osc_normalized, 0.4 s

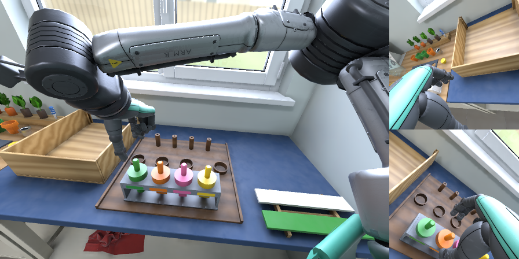R 447 -33 241, 4 -1 -100, 87 -49 4, 62, tips 15 8 124, 24 86 125, 6 85 125, -10 40 66, -22 39 60. L 506 316 260, 0 0 -100, -100 0 0, 96, tips 15 12 123, 21 -106 124, 4 -106 125, -13 -107 122, -28 -104 102. Base. Head -25 24. Camera 148 -39 452, 76 -39 -52, -42 -90 6

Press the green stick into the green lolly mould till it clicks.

done
